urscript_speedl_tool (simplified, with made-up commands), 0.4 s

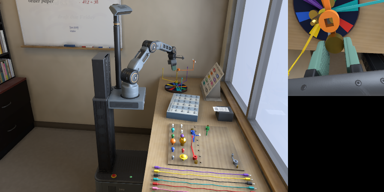R 299 665 2185, 19 98 2, 10 0 -100, 28. Base. Camera 896, 0 40 92, 100 -1 0

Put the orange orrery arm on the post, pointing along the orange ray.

speedl(in_tool([-0.013, -0.072, 0.030, 0.00, 0.01, 0.00]), a=5)
rq_move(254)
set_base([0.000, 0.000, 0.000])
